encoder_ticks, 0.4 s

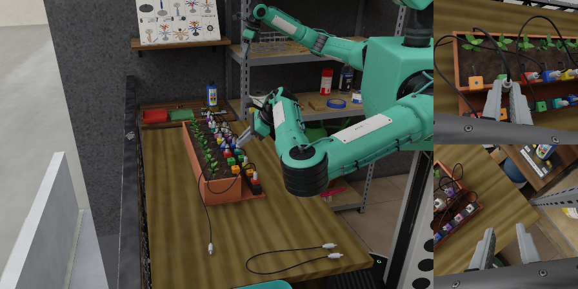R joints 79 70 -51 97 76 -105 32, 589 -524 1203, 29 -11 -95, -21 -98 5, 30. L joints 75 30 -83 121 38 -85 94, 576 36 1027, 64 -14 -76, 3 -98 21, 12. Torso joints 684. Base. Camera 535 1141 1569, 10 -89 -45, -99 -10 -2
2948,2845,1462,3148,2914,852,2409,30,2899,2394,1101,3422,2486,1075,3121,12,684,0,0,2048

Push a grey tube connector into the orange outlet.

2948,2844,1463,3148,2914,851,2410,30,2859,2325,970,3417,2340,1075,3088,0,684,0,0,2048
